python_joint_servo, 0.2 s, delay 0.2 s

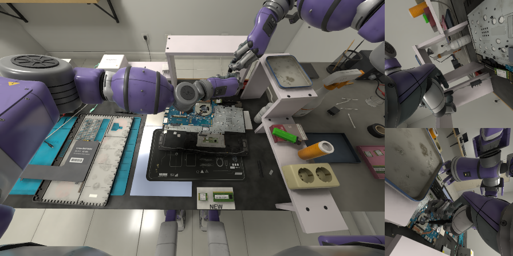R joints 120 34 -93 57 138 -102 -154, 543 -138 223, 11 56 -82, -98 18 -2, 6, tips 14 35 124, 24 55 125, 6 58 125, -10 43 55. L joints 103 23 -106 102 -38 -28 33, 553 -139 160, 92 -33 -21, 33 94 -4, 10, tips 17 -29 107, 18 -64 108, 6 -43 74, -10 -40 66. Torso joints 383. Base. Head 0 63. Camera 164 0 502, 45 0 -89, 0 -100 0
right.servo_j([2.092, 0.589, -1.617, 1.001, 2.404, -1.787, -2.690])
right.gripper.move(0.006)
right.move_thumb(0.014, 0.035, 0.124)
right.move_index(0.024, 0.055, 0.125)
right.move_middle(0.006, 0.058, 0.125)
right.move_ring(-0.010, 0.043, 0.055)
left.servo_j([1.803, 0.404, -1.858, 1.779, -0.670, -0.494, 0.579])
left.gripper.move(0.010)
left.move_thumb(0.017, -0.029, 0.107)
left.move_index(0.018, -0.064, 0.108)
left.move_middle(0.006, -0.043, 0.074)
left.move_ring(-0.010, -0.040, 0.066)
torso.move(0.383)
base.move(0.000, 0.000, 0.000)
head.move(-0.001, 1.099)

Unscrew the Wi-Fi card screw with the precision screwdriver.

right.servo_j([2.109, 0.869, -1.634, 1.446, 2.413, -1.275, -2.254])
right.gripper.move(0.000)
right.move_thumb(0.014, 0.050, 0.119)
right.move_index(0.023, 0.050, 0.123)
right.move_middle(0.006, 0.049, 0.120)
left.servo_j([1.807, 0.404, -1.859, 1.782, -0.666, -0.496, 0.577])
left.gripper.move(0.009)
torso.move(0.382)
head.move(-0.002, 1.097)
